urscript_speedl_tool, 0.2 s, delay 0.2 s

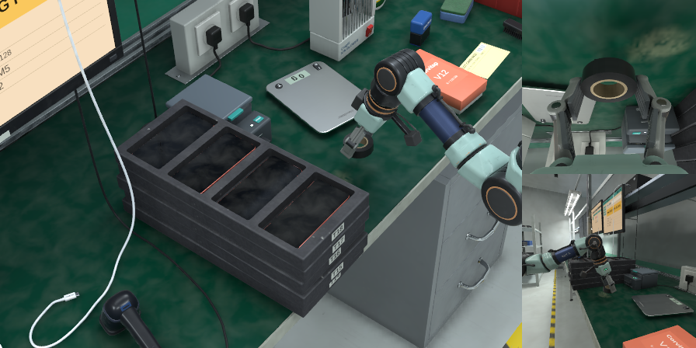R 140 1206 1345, -29 93 23, -62 0 -79, 60. Base. Camera 1277, -3 69 72, 100 5 0

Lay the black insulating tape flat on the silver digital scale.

speedl(in_tool([-0.196, -0.124, 0.079, 0.13, 0.02, 0.27]), a=5)
rq_move(120)
set_base([0.000, 0.000, 0.00])
